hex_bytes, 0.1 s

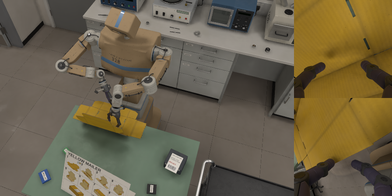R -256 1635 1209, 36 75 -56, -41 66 62, 30, tips 0 -24 146, 0 23 147. L -224 1602 999, -18 97 -18, 69 0 -73, 66, tips 0 41 146, 0 -41 147. Base. Camera 2506, 1 79 61, 100 -1 0

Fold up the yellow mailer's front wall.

8457E3834800800800C3180080080080080080081680384B80080080079B800800800800800800800800800
